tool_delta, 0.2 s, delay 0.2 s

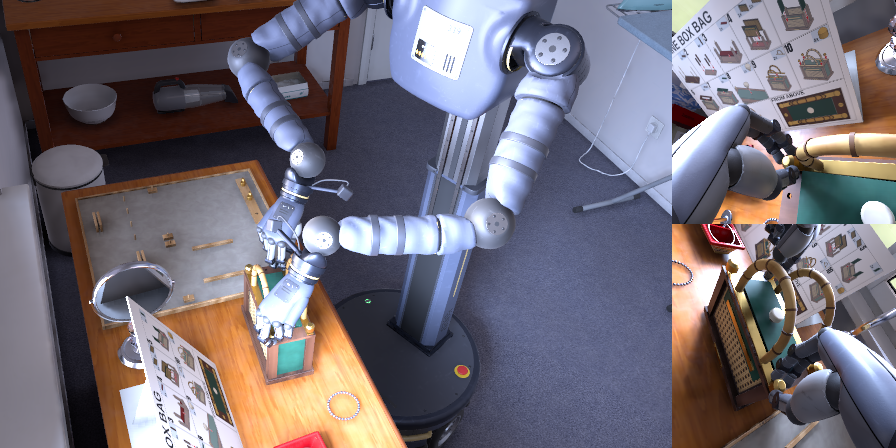R -16 1056 1055, 0 100 0, -48 0 -88, 9, tips 15 35 124, 24 59 125, 6 59 126, -10 40 58, -21 40 53. L -23 1056 856, 0 100 0, 63 0 78, 8, tips 15 -35 124, 24 -58 125, 6 -58 125, -10 -41 59, -21 -39 53. Base. Camera 1202, 6 67 74, 100 -9 0

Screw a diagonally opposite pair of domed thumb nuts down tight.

R500500500500499506491t501517494i498491497m500491496r499501499l500501499 L499500499500500555492t500477491i497512495m500511495r500499498l500499499 B500500500
